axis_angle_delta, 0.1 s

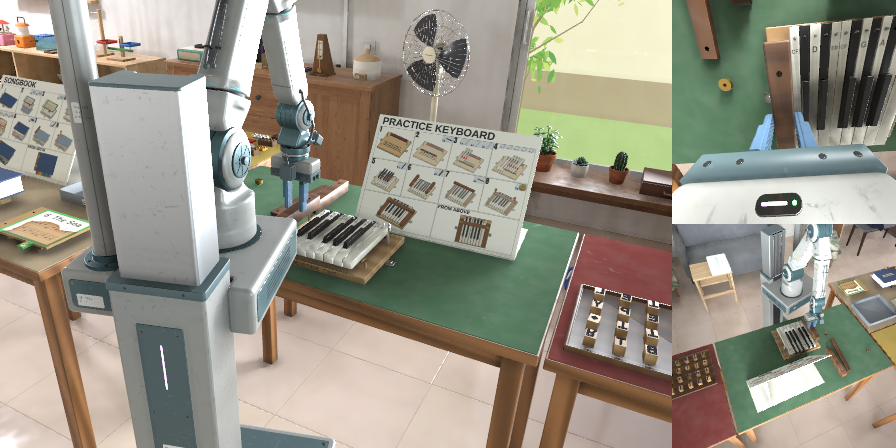R 351 -80 878, -1 0 -100, -30 -96 0, 30. Base. Camera -880 -396 1431, 89 16 -43, 18 -98 2

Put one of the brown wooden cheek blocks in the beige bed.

position: 0.0 0.0 -0.6; gripper: 0.0
base: 0.0 0.0 0.0
